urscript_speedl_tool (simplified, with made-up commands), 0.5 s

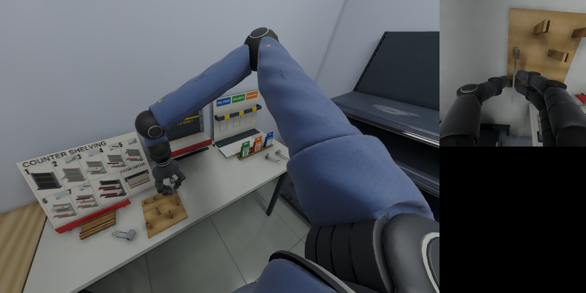R -227 584 434, -3 100 7, -85 1 -52, 13, tips 0 -19 176, 15 17 178, -15 17 178. Base. Camera 657, 0 61 79, 100 0 0

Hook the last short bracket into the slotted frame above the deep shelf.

speedl(in_tool([0.000, 0.000, 0.000, 0.00, 0.00, 0.00]), a=5)
rq_move(255)
set_thumb([0.000, 0.015, 0.000])
set_index([0.000, -0.012, -0.001])
set_middle([0.000, -0.015, 0.000])
set_base([0.000, 0.000, 0.000])
